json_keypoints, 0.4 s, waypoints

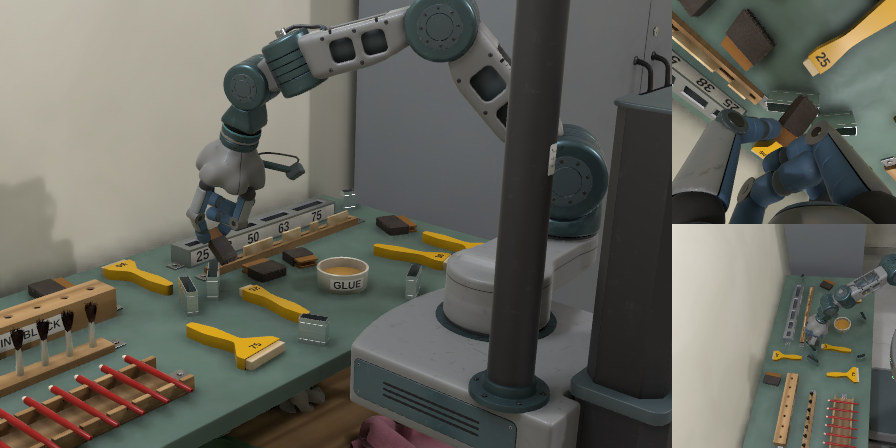R 549 50 108, 33 2 -94, -1 100 2, 18, tips 0 -18 156, -15 0 128, 0 20 160, 23 0 97. Base. Camera -534 1012 615, 62 -72 -33, -75 -66 2
{"arm": {"points": [509.4, 47.6, 221.4, 549.2, 30.6, 107.8, 548.8, 69.1, 108.4], "thumb": [0.0, -17.6, 155.8], "index": [-15.0, 0.0, 128.3], "middle": [0.0, 19.9, 159.7], "ring": [22.9, 0.0, 96.8]}, "base": [0.0, 0.0, 0.000]}

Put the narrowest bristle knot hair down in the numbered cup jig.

{"arm": {"points": [539.1, -1.5, 181.8, 637.7, -10.8, 113.0, 637.1, 13.4, 113.2], "thumb": [0.0, -10.1, 152.2], "index": [-18.4, 0.0, 125.0], "middle": [0.0, 7.1, 153.9], "ring": [23.6, 0.0, 98.5]}, "base": [0.0, 0.0, 0.001]}
